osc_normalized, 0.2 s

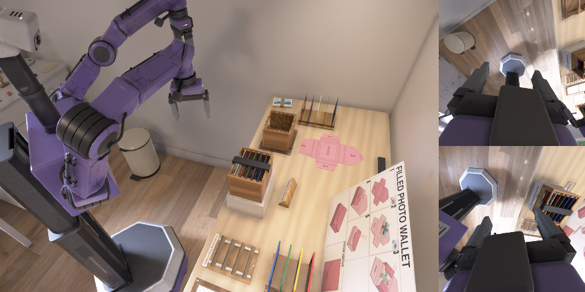R 447 -178 1162, 0 0 -100, 87 -50 0, 94. L 586 131 1240, 0 0 -100, 0 -100 0, 94. Base. Camera 206 -844 1693, 31 64 -70, 85 -52 -9

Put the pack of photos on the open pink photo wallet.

[0.000, 0.000, 0.000, 0.000, 0.000, 0.000, -1.00, 0.000, 0.000, 0.000, 0.000, 0.000, 0.000, -1.00, 0.389, 0.000, -0.001]
